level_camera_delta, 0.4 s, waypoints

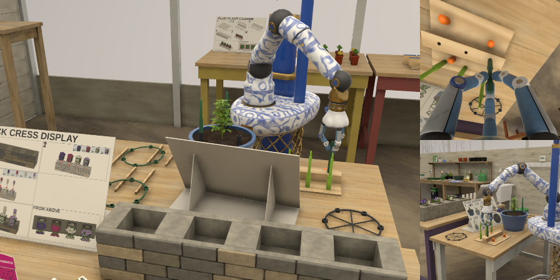R 451 624 1415, 0 100 0, 91 0 -42, 9, tips 0 -12 147, 10 7 147, -12 7 147. Base. Camera 769, 0 39 92, 100 0 0

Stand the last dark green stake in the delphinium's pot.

R500488501500500500491t500507497i491494496m507496496 B500500500
